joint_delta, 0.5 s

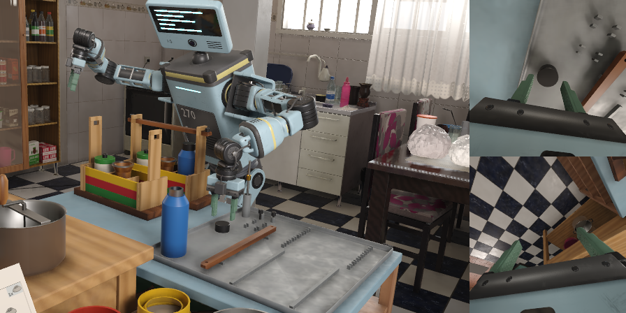R joints 115 60 -59 105 -94 114 -119, 491 -369 1136, 23 -8 -97, 33 94 0, 110. L joints 126 85 -123 99 88 -69 36, 398 540 840, 0 -1 -100, -38 92 -1, 54. Torso joints 429. Base. Camera 1411 1678 1397, -66 -72 -23, -75 66 7

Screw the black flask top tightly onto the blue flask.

L470483491484501540502515 B500500500
